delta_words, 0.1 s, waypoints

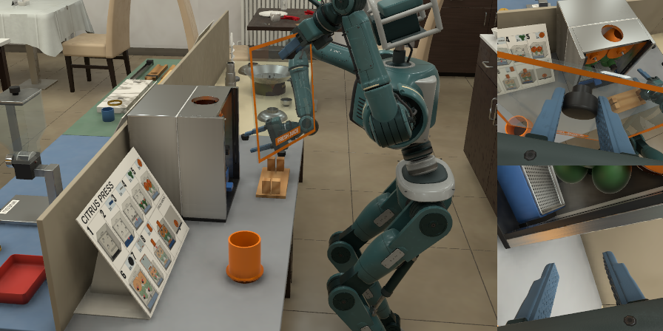R 3 790 1932, -94 33 11, -32 -94 11, 51. L 98 361 1467, -60 67 44, 59 1 81, 35. Base. Camera 1685, 0 41 91, 100 1 0

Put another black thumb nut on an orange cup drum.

R left 2 down 4 away 73 tipaway 5 ccw 3 tipright 17 L up 1 away 1 tipaway 0 close 35 B499500500
